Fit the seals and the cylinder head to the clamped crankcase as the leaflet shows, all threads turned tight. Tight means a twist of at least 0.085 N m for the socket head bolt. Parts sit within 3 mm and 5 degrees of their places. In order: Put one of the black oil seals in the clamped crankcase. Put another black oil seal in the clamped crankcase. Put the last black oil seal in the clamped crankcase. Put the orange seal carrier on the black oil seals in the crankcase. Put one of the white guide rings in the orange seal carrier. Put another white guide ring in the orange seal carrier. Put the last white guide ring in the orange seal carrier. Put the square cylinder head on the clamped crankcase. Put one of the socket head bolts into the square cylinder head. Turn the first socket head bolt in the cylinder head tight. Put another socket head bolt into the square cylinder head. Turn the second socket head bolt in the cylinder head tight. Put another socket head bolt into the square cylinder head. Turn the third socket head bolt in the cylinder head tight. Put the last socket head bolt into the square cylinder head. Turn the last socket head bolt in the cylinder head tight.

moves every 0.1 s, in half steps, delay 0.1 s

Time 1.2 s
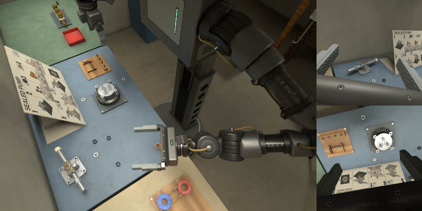C558 R438633420500600500556500417110e398552464 L483642302400507498498505600111e611616299

hold
B496500505
B484500519
B470499537
L515496505 B458498552
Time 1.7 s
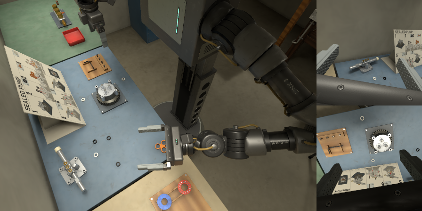C558 R440634418501600500559500420110e399552463 L490642302400508494494505600111e617616302

R518494506 B450497560
B447497563
B450497559
B459498549
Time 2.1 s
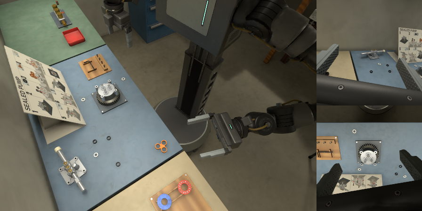C558 R468633416499600500575500434110e416552449 L540641313404506473474505596111e664615340

B470499535
B484499518
L491502493
R493502494
